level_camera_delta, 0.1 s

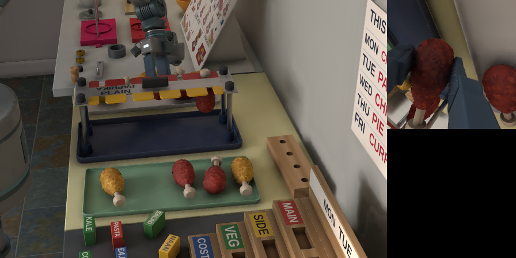R -105 842 1631, 16 80 -58, 51 44 74, 50. Camera 912, -1 52 86, 100 2 0

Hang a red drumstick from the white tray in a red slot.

R526494485489514464495
